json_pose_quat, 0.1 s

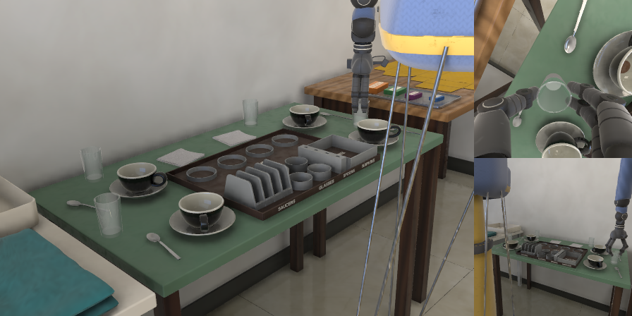R 254 -895 82, 0 -1 -100, 0 100 -1, 48, tips 0 -36 176, 15 35 178, -15 35 178. Base. Camera 144 954 618, 27 -89 -37, -96 -27 -5
{"arm": {"position": [0.254, -0.895, 0.082], "rotation": [0.001, -0.001, -1.000, 0.004], "gripper": 0.048, "thumb": [0.000, -0.036, 0.176], "index": [0.015, 0.035, 0.178], "middle": [-0.015, 0.035, 0.178]}, "base": [0.000, 0.000, 0.000]}

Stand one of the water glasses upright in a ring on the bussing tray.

{"arm": {"rotation": [0.002, 0.000, -1.000, 0.004], "gripper": 0.033, "thumb": [0.000, -0.027, 0.174], "index": [0.015, 0.027, 0.177], "middle": [-0.015, 0.028, 0.177]}}
